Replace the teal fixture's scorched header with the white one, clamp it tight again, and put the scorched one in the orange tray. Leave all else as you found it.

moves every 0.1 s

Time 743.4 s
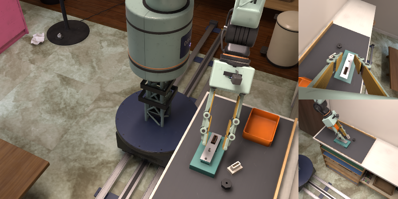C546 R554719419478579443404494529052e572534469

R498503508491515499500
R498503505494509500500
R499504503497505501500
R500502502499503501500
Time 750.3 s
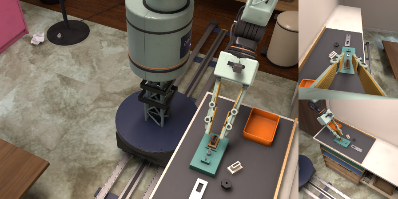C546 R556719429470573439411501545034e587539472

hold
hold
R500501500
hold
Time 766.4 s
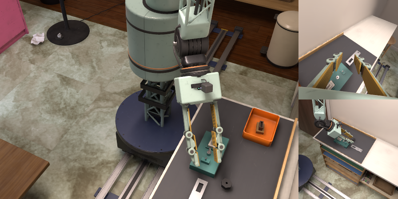C546 R544716399509572432401502489052e536537456

R490515473499530503500
R490516475499529503500
R492518477500527503500
R494519481500523503500
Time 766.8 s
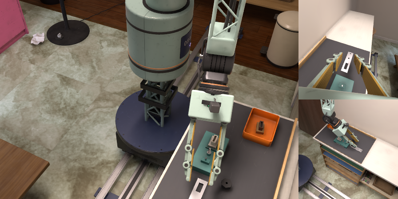C546 R540721389485572432403502523052e552543453

R496517487500517502500
R497514492499511502500
R499510496
R500507498500502501500
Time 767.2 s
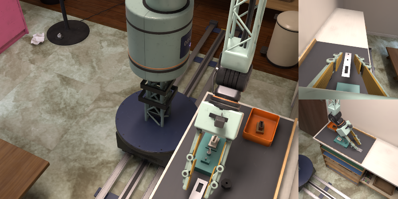C546 R538728384470572437410500544052e559550450

R499503500
hold
R500501500
hold
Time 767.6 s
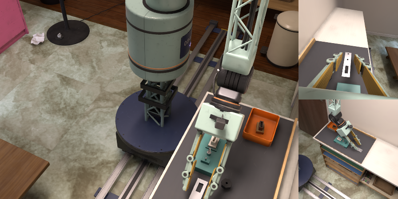C546 R538729384469572438410500544052e560551449

R500502500
R500506500
R500511500
R500515500
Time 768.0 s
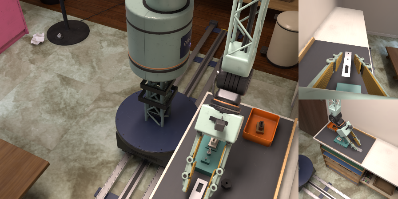C546 R538731384469572438410500544052e560553448

R500515501
R501511500
R500508500
R500504500
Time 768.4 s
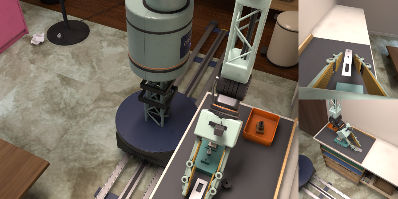C546 R538737384469572438410500544052e562558445

hold
hold
R500500500500500500460
R500500500500500500460
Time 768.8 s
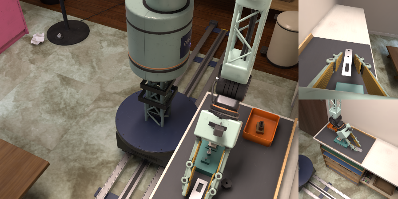C546 R538737384469572438410500544052e562559445

R500500500500500500460
R500500500500500500460
R500500500500500500466
hold
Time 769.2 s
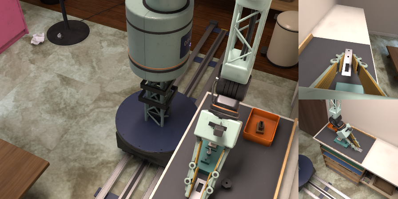C546 R538737384469572438410500544033e562559445

hold
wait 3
R500492501
R501483503
R504472510
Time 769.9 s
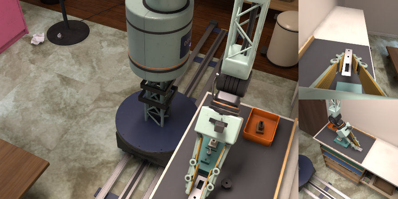C546 R539732385469572438410500544033e561555447

R507466518
R512465529500501501500
R516471539
R519481545
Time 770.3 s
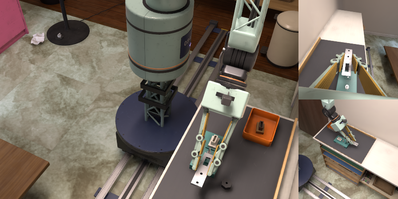C546 R544719399470572437410501544033e565541459

R519489548
R520497548
R518502545
R514508534
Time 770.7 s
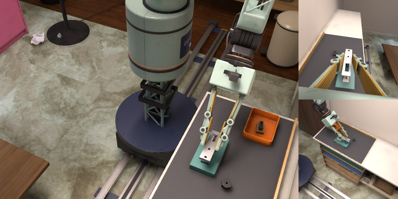C546 R551717416469571437410501544033e578538468

R509511521
R504512509
R501509503
R500505500501500499500
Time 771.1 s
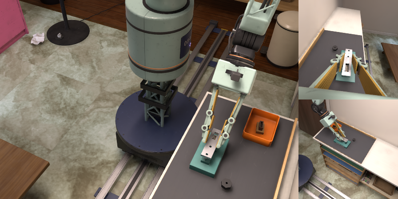C546 R553721422468571438411500545033e585543467

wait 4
R500500500
hold
hold
R499501500
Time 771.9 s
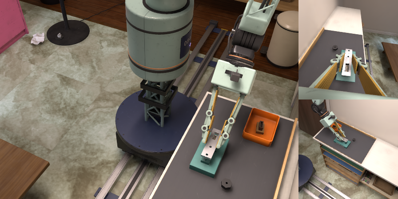C546 R553721422469572438411500545033e584543467

R499502501
R499504501
R500506500
R500507500
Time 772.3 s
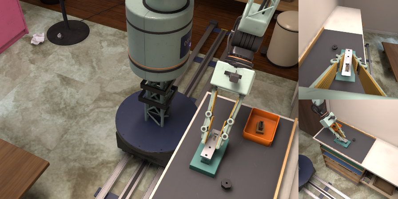C546 R553723422469572438411500545033e584545465

R500505500
R500503500
hold
hold
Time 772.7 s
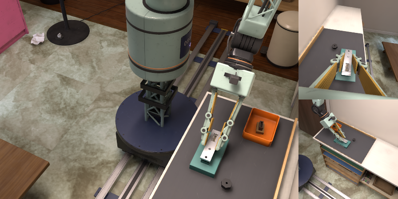C546 R553724422469572438411500545033e585546465

hold
R500497501497500502500
R501493501494500503500
R501492501494500503500
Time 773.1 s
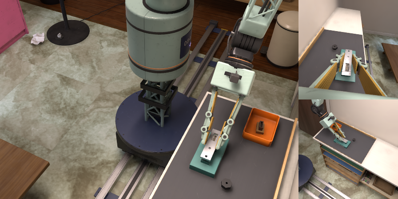C546 R553724422468570436410500545033e587547465

R501494501495500503500
hold
hold
hold
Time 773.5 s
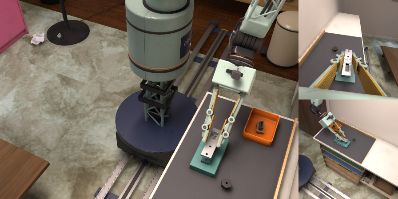C546 R553722423466566433410500545033e591549465

hold
hold
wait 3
R499501500
R499504500
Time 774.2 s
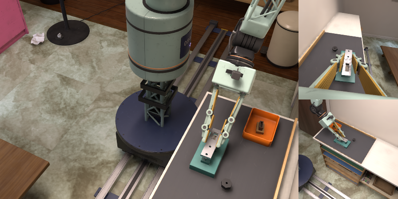C546 R553722423466566433410500545033e591549465

R500507500
R501506500
R500504500
R500503500
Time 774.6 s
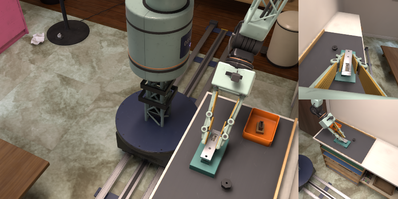C546 R553724423466566433411500545033e592552464

hold
hold
hold
R500496501499500500500
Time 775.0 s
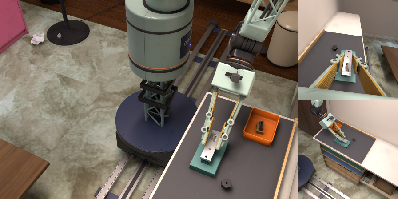C546 R553725422466566432410500545033e592553463

R500493501498500501500
R501492501497500501500
R501495500
R500497500
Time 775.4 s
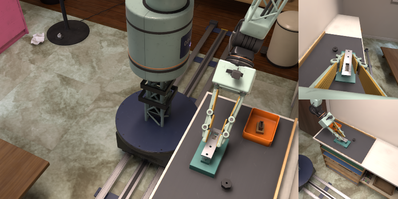C546 R554722423466563431410501544033e593552465

R499499500499500501500
hold
R500500501
hold
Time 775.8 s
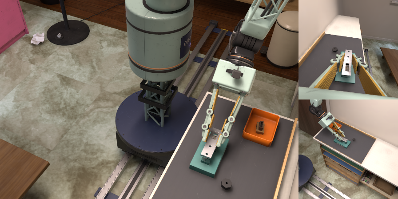C546 R553722423465563430410500544033e594552465

hold
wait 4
R500502499501501500500
R500505499
R500507500
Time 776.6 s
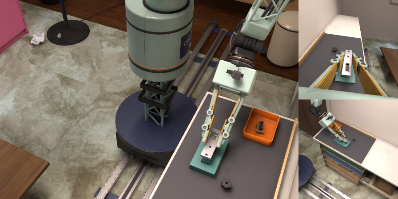C546 R553723423465563431411500545033e594553464

R500506500
R500504500
hold
hold
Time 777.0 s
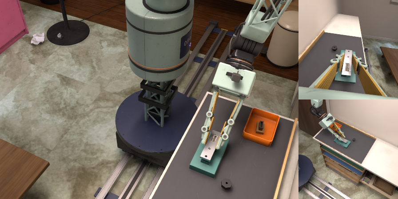C546 R553725423465563431411500545033e595555463

hold
R500504500
R500508500
R500509500
R500507500
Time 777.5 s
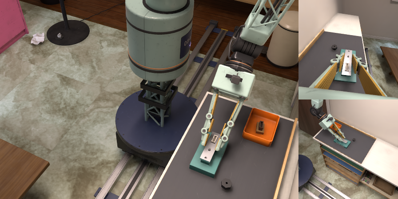C546 R553727423465563431411500545033e596558461

hold
R500500500500500500500
hold
hold
R500500500500500500519
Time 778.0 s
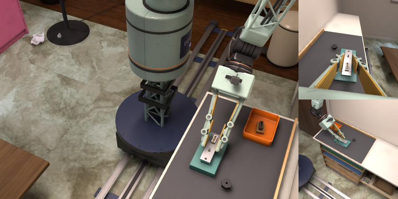C546 R553728423465563431411500545033e597559461

hold
hold
hold
hold
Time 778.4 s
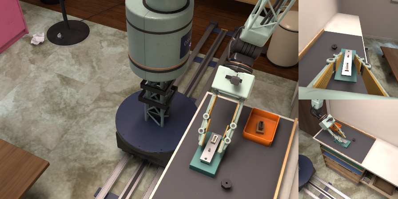C546 R553728423465563431411500545052e597559461

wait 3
R500496500
R500492499501499500500
R501488496506494501500
R502486490512488503496
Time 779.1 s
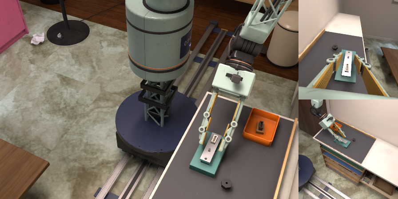C546 R554726422466564431410499544052e593554463

R503488485518480505500
R505492482522473507500
R504495481522468508500
R505496481521464507500
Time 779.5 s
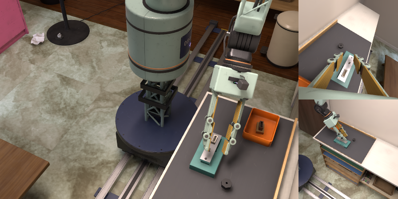C546 R556721415480579442402479505048e571536466

R505498481520461507500
R504498481518459508500
R504500481516457508500
R504500481515456508500
